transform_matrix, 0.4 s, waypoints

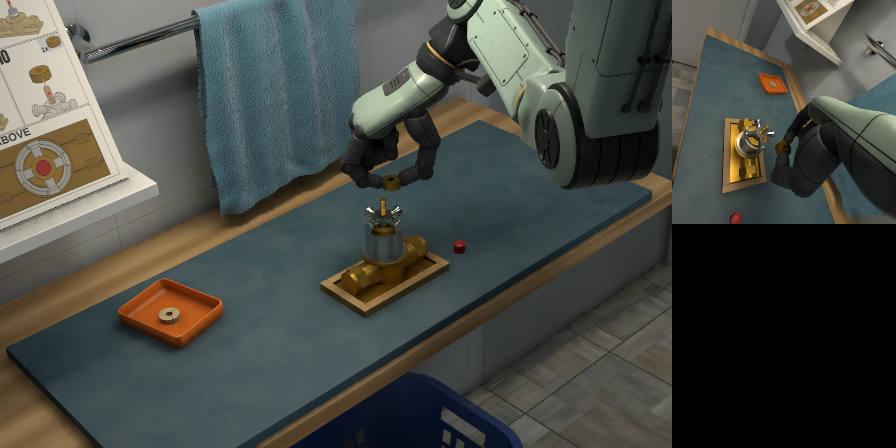R 460 -247 133, 1 -1 -100, 82 57 0, 9, tips 22 36 128, 24 74 130, 8 54 76, -13 52 67. Camera -98 792 814, 45 -72 -53, -87 -50 -6
matrix: -0.567 0.823 0.006 0.460 0.823 0.567 -0.010 -0.247 -0.012 -0.001 -1.000 0.133; gripper: 0.009; thumb: 0.022 0.036 0.128; index: 0.024 0.074 0.130; middle: 0.008 0.054 0.076; ring: -0.013 0.052 0.067

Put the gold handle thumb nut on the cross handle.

matrix: -0.857 0.515 0.000 0.452 0.515 0.857 0.000 -0.209 0.001 0.000 -1.000 0.156; gripper: 0.000; thumb: 0.023 0.042 0.126; index: 0.025 0.068 0.127; middle: 0.008 0.053 0.076
